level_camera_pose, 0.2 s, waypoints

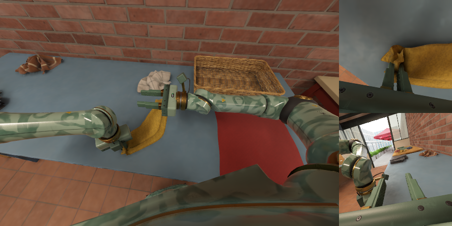R -95 300 275, -100 0 8, 8 1 100, 44. L -198 483 163, 0 100 0, 90 0 44, 7. Base. Head -15 55. Camera 499, 0 82 57, 100 0 0
R476575319400500508508501600044 L450621291500600500590500544007 B500500500 E500500

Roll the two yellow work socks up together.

L451618291500600500588500547007
